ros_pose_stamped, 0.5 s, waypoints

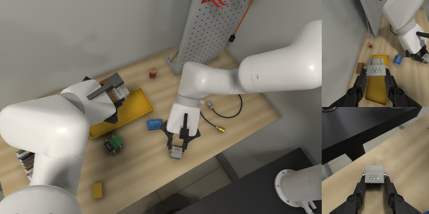R 359 -16 31, -58 40 -71, 57 82 0, 41. L 509 150 228, 36 -66 -66, -93 -23 -28, 41. Camera 208 206 764, 37 -28 -89, -42 -90 11
right_pose: {position: {x: 0.3593, y: -0.0161, z: 0.0308}, orientation: {x: -0.277, y: -0.884, z: -0.112, w: 0.361}}
right_gripper: {position: 0.0408}
left_pose: {position: {x: 0.5087, y: 0.1501, z: 0.2283}, orientation: {x: 0.681, y: -0.604, z: 0.389, w: 0.142}}
left_gripper: {position: 0.0409}

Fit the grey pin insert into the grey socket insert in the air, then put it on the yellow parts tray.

right_pose: {position: {x: 0.3688, y: -0.0145, z: 0.0878}, orientation: {x: -0.301, y: -0.878, z: -0.126, w: 0.349}}
right_gripper: {position: 0.0259}
left_pose: {position: {x: 0.5052, y: 0.1489, z: 0.2185}, orientation: {x: 0.681, y: -0.604, z: 0.386, w: 0.152}}
left_gripper: {position: 0.0260}
